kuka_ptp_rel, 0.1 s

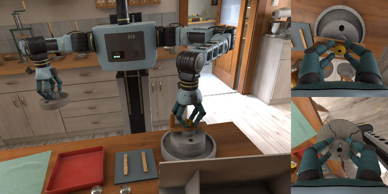R joints 104 98 -95 139 96 -98 -129, 309 -337 964, 0 0 -100, -98 18 0, 26, tips 19 -21 130, 19 22 131, -19 25 131, -19 -24 131. L joints 91 52 -95 97 -90 86 146, 501 243 904, 0 0 -100, -20 98 0, 22, tips 18 19 131, 19 -19 131, -19 -19 131, -19 20 131. Torso joints 659. Base. Camera 1075 114 1288, -90 -3 -43, 0 100 -7

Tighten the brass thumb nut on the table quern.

R: GRIP(11.2)
L: GRIP(13.8)
L: SET_thumb({thumb_x 0.0, thumb_y -2.6, thumb_z 0.0})
L: SET_index({index_x 0.0, index_y 2.0, index_z 0.0})
L: SET_middle({middle_x 0.0, middle_y 1.9, middle_z 0.0})
L: SET_ring({ring_x 0.0, ring_y -1.9, ring_z 0.0})
